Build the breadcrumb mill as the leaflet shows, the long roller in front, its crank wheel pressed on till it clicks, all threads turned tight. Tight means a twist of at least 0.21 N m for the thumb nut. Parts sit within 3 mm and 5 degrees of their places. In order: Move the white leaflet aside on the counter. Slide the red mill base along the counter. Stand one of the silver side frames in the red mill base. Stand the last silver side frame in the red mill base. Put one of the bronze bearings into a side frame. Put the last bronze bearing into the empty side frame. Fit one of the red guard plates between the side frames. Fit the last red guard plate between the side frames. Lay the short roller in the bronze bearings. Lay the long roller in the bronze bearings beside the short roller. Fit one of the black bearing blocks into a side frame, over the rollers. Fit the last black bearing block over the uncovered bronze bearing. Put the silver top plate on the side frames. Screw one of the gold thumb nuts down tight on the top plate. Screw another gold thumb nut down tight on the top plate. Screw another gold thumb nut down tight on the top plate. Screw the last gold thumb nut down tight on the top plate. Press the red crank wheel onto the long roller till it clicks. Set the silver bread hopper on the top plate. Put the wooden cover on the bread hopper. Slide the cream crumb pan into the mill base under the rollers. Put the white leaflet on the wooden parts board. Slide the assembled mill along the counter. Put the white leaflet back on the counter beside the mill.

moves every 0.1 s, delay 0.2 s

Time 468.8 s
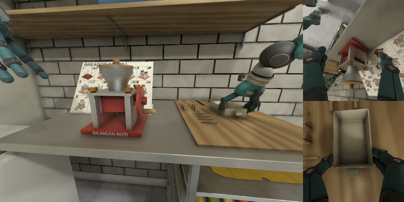C514 R592533360503585553599503489085t500447645i512549647m488549646e628455271 L426497315537590521450501587126t500575646i512426646m488426647e384455232 E480514

R496463498
R492455494
R486450489
R477451482
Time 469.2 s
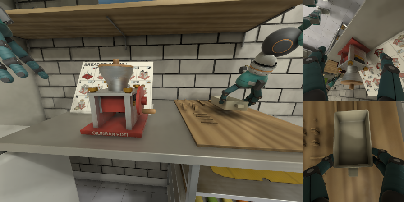C514 R591520359503585553599503489084t500447645i512548647m488549646e630451268 L426497315537590521450501587126t500575646i512426646m488426647e384455232 E480514

R470457476500501499500
R463465472
R458472469
R455480467499500500500
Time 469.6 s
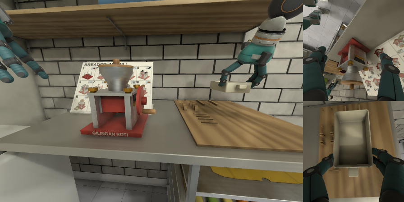C514 R578499349504584553599503488084t500447645i512549647m488549646e630448266 L426497315537590521450501587126t500575646i512426646m488426647e384455232 E480514

R454486465498500499500
R452491465498501499500e481494527
R451494465499501499500e474493531
R451497465499501499500e470493533
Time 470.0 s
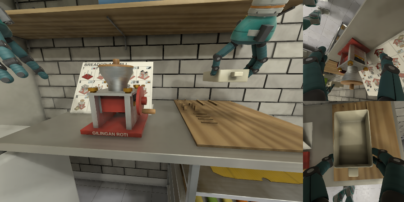C514 R559492334505585552599502488084t500447645i512548647m488549646e624447274 L426497315537590521450501587126t500575646i512426646m488426647e384455232 E480514

R452502465498501499500e463495536
R451500466499500499500e455491535
R451503466499500499500
R452507466
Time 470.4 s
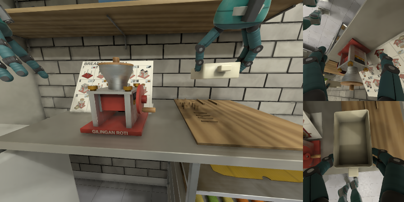C514 R540491321506586550599501487084t500447645i512549647m488549646e608442289 L426496315537590521450501587126t500575646i512426646m488426647e384454232 E480514

R452508466
R452510467501500500500e436494523
R452513467501500501500e433489514
R452516468501499501500e433486505
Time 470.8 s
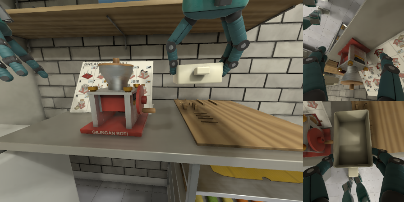C514 R517495304507587550599500486084t500447645i512548647m488549646e582440301 L426496315537590521450501587126t500575646i512426646m488426647e384454232 E480514

R452518470502499501500e432493502
R453522474502499501500e433504499
R453528477501499502500e436513498
R452530481501499502500
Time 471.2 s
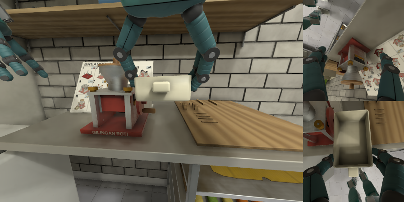C514 R499502292506586551599501487084t500447645i512548647m488549646e552438303 L426496315537590521450501587126t500575646i512426646m488426647e384455232 E480514

R453533484501499501500
R454533488502499501500
R456534491
R462530499
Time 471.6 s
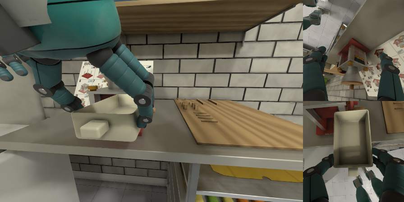C514 R478514285505585553599502488084t500447645i512548647m488549646e528446299 L426496315537590521450501587126t500575646i512426646m488426647e384454232 E480514

R470523510
R482515517
R493507518
R499501513
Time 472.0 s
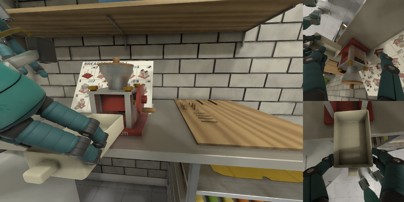C514 R463527287505585553599502488084t500447645i512548647m488549646e518454296 L426496315537590521450501587126t500575646i512426646m488426647e384454232 E480514

R501500507
R501500502
hold
hold
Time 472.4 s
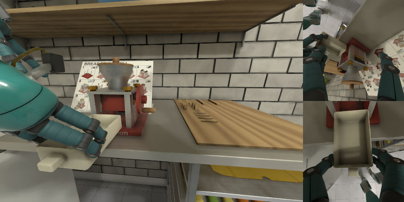C514 R462527290504585553599503488084t500447645i512548647m488549646e520454297 L426496315537590521450501587126t500575646i512426646m488426647e384454232 E480514

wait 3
R500500501
R502502503500499500500
R503503504
R503503504500498500500
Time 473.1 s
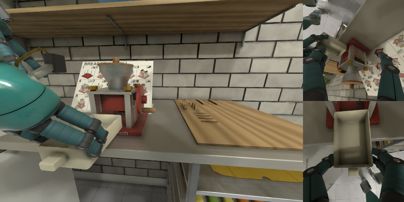C514 R463528291504585553599503489084t500447645i512548647m488549646e520454297 L426496315537590521450501587126t500575646i512426646m488426647e384454232 E480514

R502502504
R502502504499499500500
R502502505
R502501505
